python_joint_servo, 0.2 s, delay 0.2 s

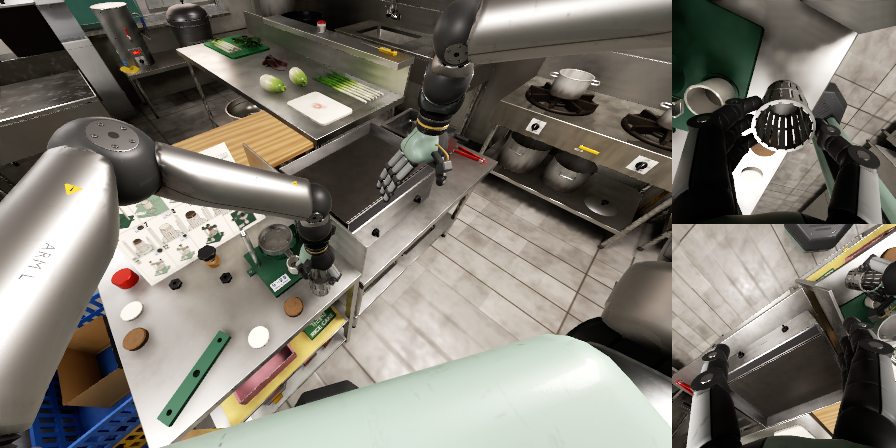R joints -42 138 42 107 -69 29 56, 514 -303 332, 0 0 -100, 0 100 0, 126, tips 0 -75 145, 23 74 147, 0 74 147, -23 74 147. L joints 98 -5 -125 89 -54 9 -129, 465 -52 81, 0 1 -100, -69 -73 0, 63, tips 0 41 145, 23 -33 146, 0 -40 146, -23 -32 146. Torso joints 855. Base. Camera 130 -21 726, 61 -15 -78, -24 -97 0
right.servo_j([-0.727, 2.405, 0.738, 1.873, -1.206, 0.502, 0.974])
right.gripper.move(0.126)
right.move_thumb(0.000, -0.075, 0.145)
right.move_index(0.023, 0.074, 0.147)
right.move_middle(0.000, 0.074, 0.147)
right.move_ring(-0.023, 0.074, 0.147)
left.servo_j([1.713, -0.089, -2.188, 1.559, -0.947, 0.150, -2.249])
left.gripper.move(0.063)
left.move_thumb(0.000, 0.041, 0.145)
left.move_index(0.023, -0.033, 0.146)
left.move_middle(0.000, -0.040, 0.146)
left.move_ring(-0.023, -0.032, 0.146)
torso.move(0.855)
base.move(0.000, 0.000, 0.000)

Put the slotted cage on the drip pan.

right.servo_j([-0.726, 2.404, 0.738, 1.875, -1.206, 0.501, 0.975])
left.servo_j([1.775, -0.067, -2.145, 1.605, -0.980, 0.185, -2.230])
left.gripper.move(0.049)
left.move_thumb(0.000, 0.020, 0.141)
left.move_index(0.023, -0.023, 0.144)
left.move_middle(0.000, -0.025, 0.145)
left.move_ring(-0.023, -0.023, 0.144)
